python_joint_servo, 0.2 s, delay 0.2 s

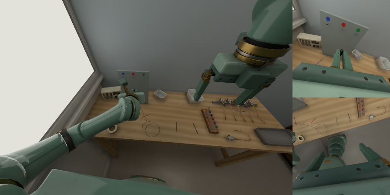R joints 119 47 -86 123 -106 122 -143, 345 -175 408, 0 0 -100, 0 -100 0, 110. L joints 36 23 -54 126 124 116 25, 502 122 249, 89 11 -44, 15 -99 6, 9. Torso joints 386. Camera 128 10 621, 67 9 -74, 13 -99 0
right.servo_j([2.073, 0.813, -1.505, 2.151, -1.853, 2.122, -2.492])
right.gripper.move(0.110)
left.servo_j([0.628, 0.404, -0.945, 2.195, 2.165, 2.020, 0.435])
left.gripper.move(0.009)
torso.move(0.386)

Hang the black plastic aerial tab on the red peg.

left.servo_j([0.570, 0.537, -0.954, 2.159, 2.147, 1.575, 0.695])
left.gripper.move(0.000)
